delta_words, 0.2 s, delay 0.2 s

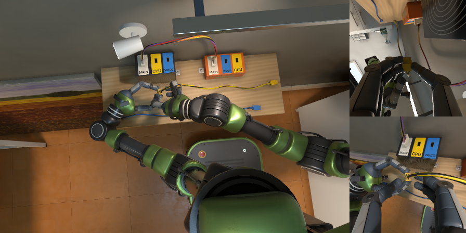R -40 902 195, -41 77 49, 88 21 41, 24, tips 0 -21 146, 12 20 147, -12 20 146. L -64 934 208, 95 1 32, -31 -27 91, 13, tips 0 14 144, 12 -16 146, -12 -15 146. Base. Camera 1952, 0 99 13, 100 0 0

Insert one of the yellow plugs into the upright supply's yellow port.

R left 9 down 19 away 10 tipaway 0 close 11t500506500i500495500m500495500 L right 0 tipaway 0 close 13t500477490i500519492m500523489 B500500500
